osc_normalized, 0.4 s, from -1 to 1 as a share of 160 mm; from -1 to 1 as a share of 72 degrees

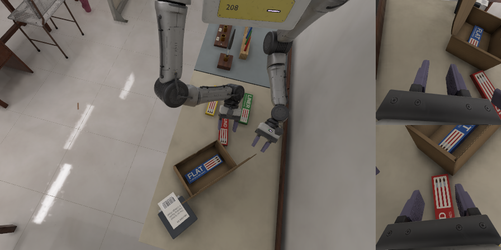R 262 25 71, 75 -4 -66, -5 -100 0, 62. L 354 164 93, 78 -44 -45, -50 -87 0, 36. Base. Camera 647 -175 923, -41 1 -91, -7 100 4

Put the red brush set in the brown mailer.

[0.093, -0.006, -0.185, 0.000, 0.000, 0.000, -0.31, 0.000, 0.000, 0.000, 0.000, 0.000, 0.000, 0.24, 0.000, 0.000, 0.000]
